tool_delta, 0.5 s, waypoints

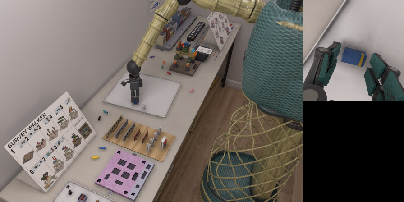R -98 1139 1342, 0 100 0, -3 0 100, 55. Base. Camera 1188, 0 66 75, 100 -1 0

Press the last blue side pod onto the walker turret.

R500500513500501500500 B500500500
